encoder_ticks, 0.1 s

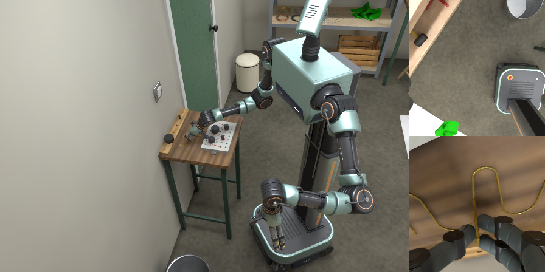R joints -1 11 91 -18 -67 -30, 507 -403 44, 40 -44 -81, 80 60 7, 0, tips 0 -9 146, 12 8 148, -12 8 147. L joints 13 51 111 57 -115 108, 433 424 271, 0 0 -100, 0 -100 0, 126, tips 0 75 145, 12 -74 147, -12 -74 147. Torso joints 886. Base. Camera 765 957 1376, -18 -69 -70, -94 34 -9
2042,2170,3086,1847,1282,1708,0,0,-9,146,12,8,148,-12,8,147,2196,2632,3305,2699,739,3272,126,0,75,145,12,-74,147,-12,-74,147,886,0,0,2048

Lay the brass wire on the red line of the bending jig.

2042,2170,3085,1848,1283,1708,0,0,-3,143,12,2,145,-12,4,145,2196,2632,3305,2699,739,3272,126,0,75,145,12,-74,147,-12,-74,147,886,0,0,2048
